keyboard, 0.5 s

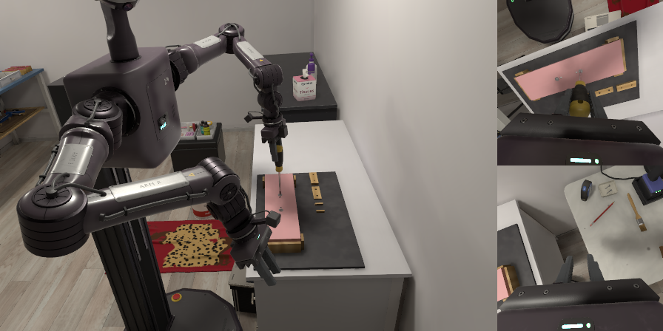R 8 640 609, 43 89 -15, -33 0 -94, 26. L 55 637 1165, 8 100 -3, 44 -1 90, 31. Base. Camera 863, -4 50 87, 100 7 0

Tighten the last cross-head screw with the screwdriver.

L> d2 w3 e38 x31
